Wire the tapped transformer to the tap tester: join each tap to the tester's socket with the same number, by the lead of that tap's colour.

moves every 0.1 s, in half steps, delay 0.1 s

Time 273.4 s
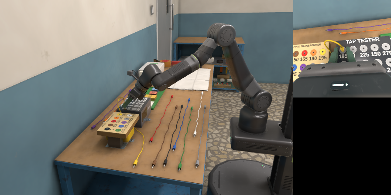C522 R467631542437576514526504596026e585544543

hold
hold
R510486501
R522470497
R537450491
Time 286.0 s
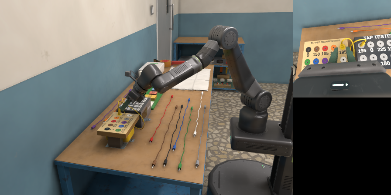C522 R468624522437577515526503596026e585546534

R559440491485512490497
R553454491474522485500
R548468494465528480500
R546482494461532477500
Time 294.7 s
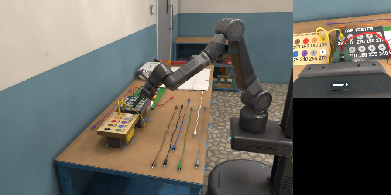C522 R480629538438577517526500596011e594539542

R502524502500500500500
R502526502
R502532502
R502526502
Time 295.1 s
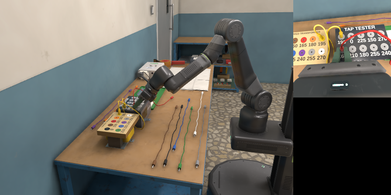C522 R480632538437575517526500597011e593539542

R502522502
R502510502
R502496502
R502492502
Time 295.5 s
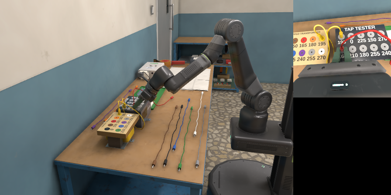C522 R480632538437576517526500597011e593539542

hold
hold
R502496502
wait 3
R504498501500500500515
hold
hold
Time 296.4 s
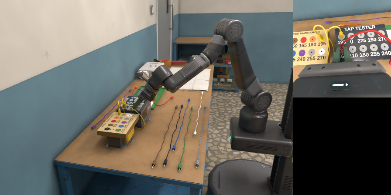C522 R480632538438577517526500597011e593539542

hold
hold
R502498500
hold
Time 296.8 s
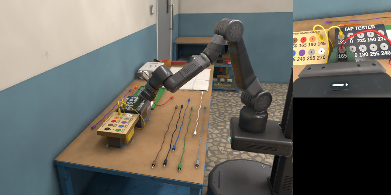C522 R480632538438577517526500596026e593539542

hold
R510486501
R522470497
R537452491
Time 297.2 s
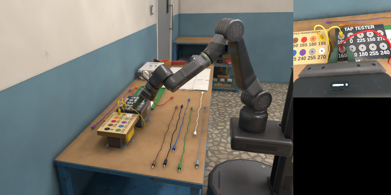C522 R481630538438577517526500596026e594539542

R551442490
R565442490501496496500
R572450493507492489497
R575468501512484480500
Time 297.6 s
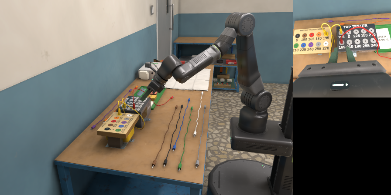C522 R493618536440578517524498597026e606533544

R571484507517476472500
R568496514520472463500
R565504516523468459500
R563510520523466459500
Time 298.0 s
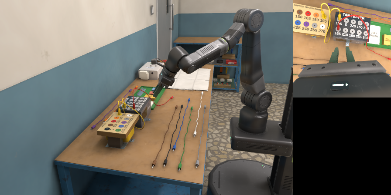C522 R508615537455587518504482598023e616529547

R563512522523468459500
R564514524523468461500
R562516527523468461500
R560516529525468459500
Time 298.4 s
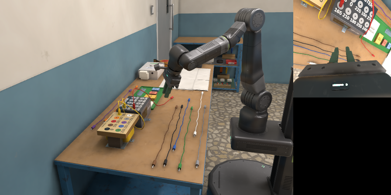C522 R521618542476594525473469591023e618529548

R556516529525468459500
R556518531523468461500
R557520533523468461500
R555520533523468459500
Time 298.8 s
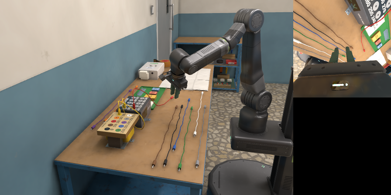C522 R533622548497592538442467575023e616529547

R550522532523468459500
R549522534523468461500
R549524534523468461500
R547524534523468461500
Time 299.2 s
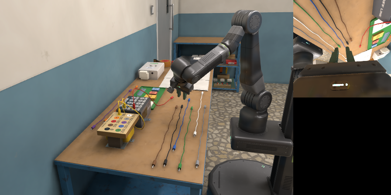C522 R544627556512583555418477552023e613531544

R543528537524470463500
R543534539520472467500
R541540541517476472500
R537546540512486480500
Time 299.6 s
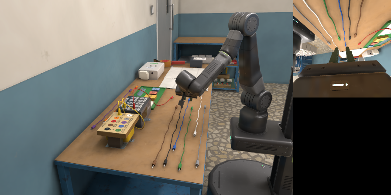C522 R552633562518570569406492532023e609533541

R529548537505494491500
R520538528502498498500
R510524519
R505512507
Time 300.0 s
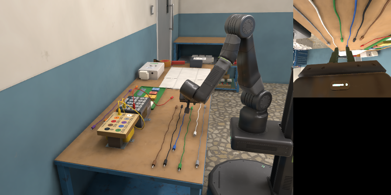C522 R559642570519564574403500525023e604535540

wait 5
R500500500
hold
hold
hold
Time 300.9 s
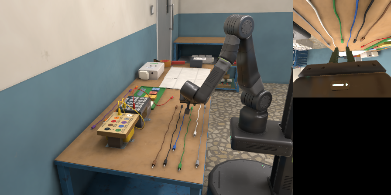C522 R559644571519564574403500525023e603535539

R503502512
R505508524
R509516537
R512524545
R511530543
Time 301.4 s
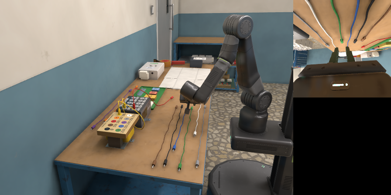C522 R560646575519564574403500525023e602535541

R508534535
R505534524500498500500
R506532515
R503522508
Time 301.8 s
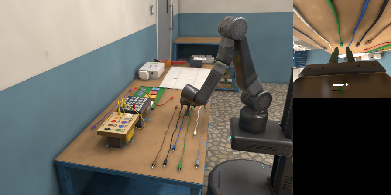C522 R562653583519564574403500525023e596537543

R502514504
hold
R502502500
R502502500498500500477
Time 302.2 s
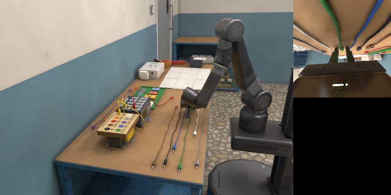C522 R562657584519564575403500524023e594539542

hold
hold
R500502502500500500500
hold
hold
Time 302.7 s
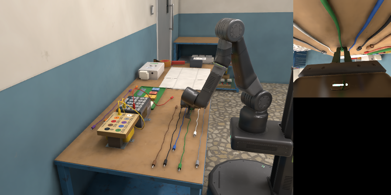C522 R562657583519564575403500524011e594539542

R498484500498502502500
R496464499497504504500
R491438495492510513500
R483422490487518522500
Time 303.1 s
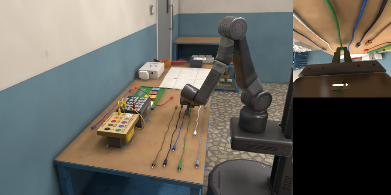C522 R561652583519566573404498527011e597537544

R474418483482528533500
R467422480479532539500
R459428477477534541500
R450434472475534541500
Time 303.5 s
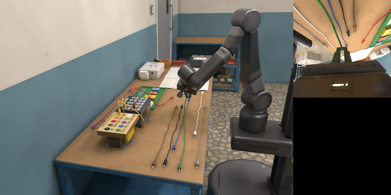C522 R555634579514580559414480547011e614530551

R442438469475536541500
R438440470475536543500
R434446468475534543500
R429450465475534541500
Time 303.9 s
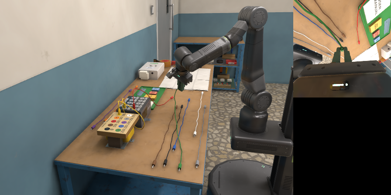C522 R542621573500591541439468572011e623527554

R423456463475534541500
R421460464475534543500
R419464464475534543500
R419468462475534543500
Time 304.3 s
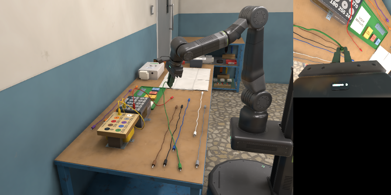C522 R525612565479594526471468590011e624527555

R415476462475534543500
R413482463475534543500
R413490465477534543500
R413500465477532541500
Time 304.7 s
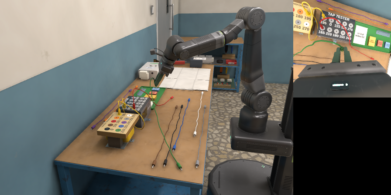C522 R506607556455588518504482598011e620528553

R413520465480526535500
R417538466485520526500
R434554472492512515500
R453562482497504508500
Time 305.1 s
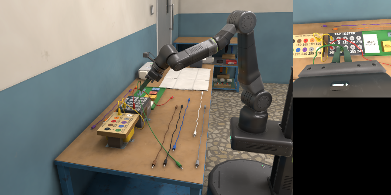C522 R488612549440578517525498597011e609531550

R473558491
R490548497
R500532500500500500500
R502516502
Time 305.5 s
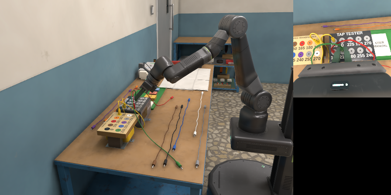C522 R482624547438577517526499597011e599536547

R502504502
hold
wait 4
R504498501
hold
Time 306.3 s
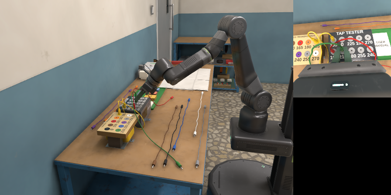C522 R482625547438577517526499597011e598536546

hold
hold
R502502500
R502506500500500502500
R502508500
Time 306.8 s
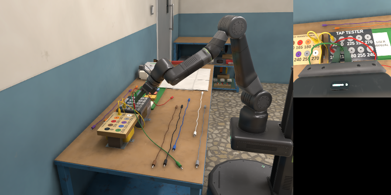C522 R482626547438577517526499597011e598536546

R502512502
R502516502
R502518502
R502520500
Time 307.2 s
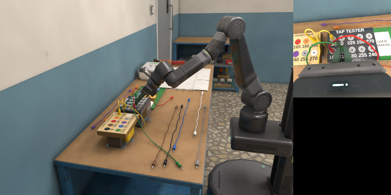C522 R482629547437576517526499597011e597537546

R502526500
R502526500
R502532502
R502528502
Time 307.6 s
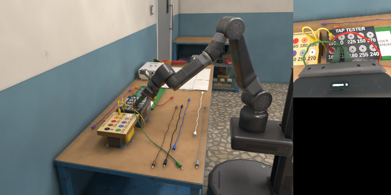C522 R482631547436575518526499597011e595537546

R502524500
R502510500
R502496500
R502494500
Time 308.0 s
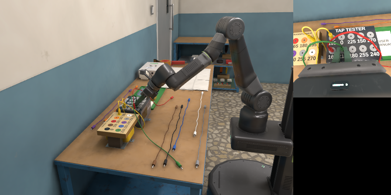C522 R482631547437575517526500597011e595538546

hold
hold
R504492500500500500515
hold
hold
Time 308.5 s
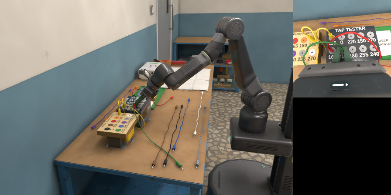C522 R482631547438577517526499596011e595538546

hold
R502500502
hold
hold
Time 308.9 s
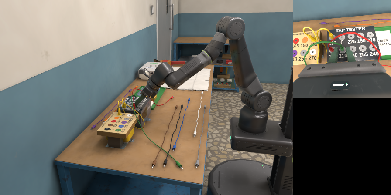C522 R482630547438577517526499597026e596537546

hold
R510486499
R522474495
R539454491
R552442483498500500497
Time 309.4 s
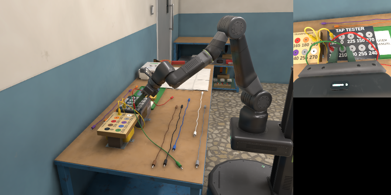C522 R484628546438576517526499596026e598536546

R563440470495502495500
R565452460490506487500
R560472444481512476500
R552492433474518467500
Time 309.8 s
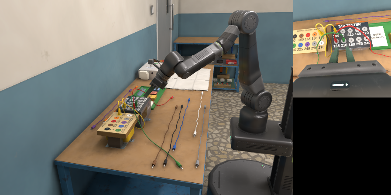C522 R497616540441579516528502596023e612531547

R543506424469520462500
R539514423466522458500
R534518421464522456500
R530522420464522456500
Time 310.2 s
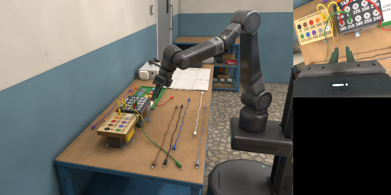C522 R506617525466594504544512589023e611531544

R526522420465522458500
R524524420465522458540
R523524423464522456540
R523526423464522456540
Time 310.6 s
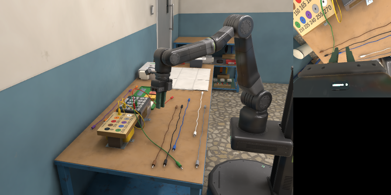C522 R512621508495598482562517577023e601536540

R521526423465522458540
R521528423465522458500
R519530425465522458500
R517532427465522458500
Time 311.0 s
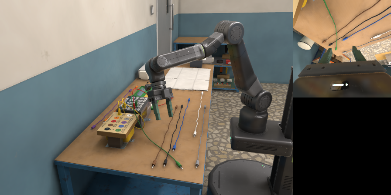C522 R516626493517590460576514563066e591542537

R517538427469520464500
R517544429474516469500
R518550435483510480500
R516550448491506489500
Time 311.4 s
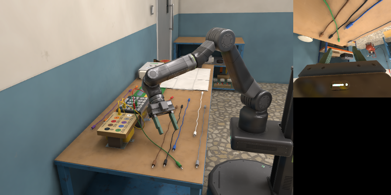C522 R520634477532571437587504549066e581549534

R514538464
R508524483
R505508493
R502502500
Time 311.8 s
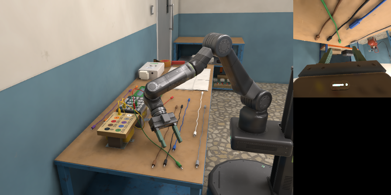C522 R523644466535564432589500545066e577553529

hold
hold
R505502489500500500460
R509506477
R513514462
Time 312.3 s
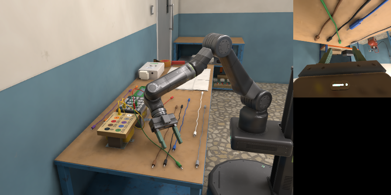C522 R523644465535564432589500545066e577554529

R516522454500498500500
R516528454
R513532460
R511532472
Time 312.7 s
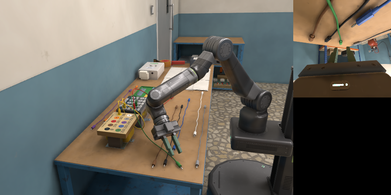C522 R526649456536564432589500546026e577557523

R508530483
R505524493
R504516498
hold
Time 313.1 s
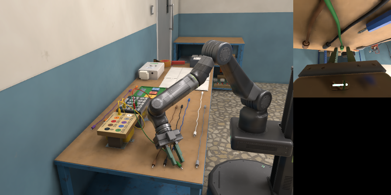C522 R527656451536564432589499546026e575560520

hold
hold
R502502500500500500474
hold
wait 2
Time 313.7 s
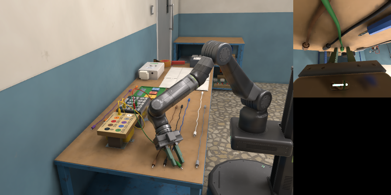C522 R527657451536564432589500546025e575560520

hold
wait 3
R502486502502498502500
R500466504505496505500
R493438509512494515500
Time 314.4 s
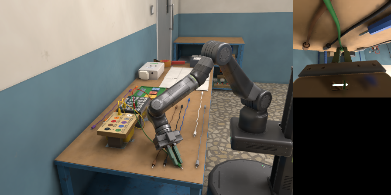C522 R527656451536564432588500547011e575560520

R485422512519490524500
R480418517524484531500
R472422520529480537500
R463424525531480540500
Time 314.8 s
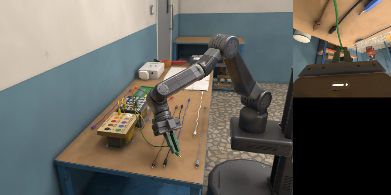C522 R524641453529577444584507554011e583553521

R457426528534478542500
R451430530534478542500
R446436533533480540500
R438440536531480540500
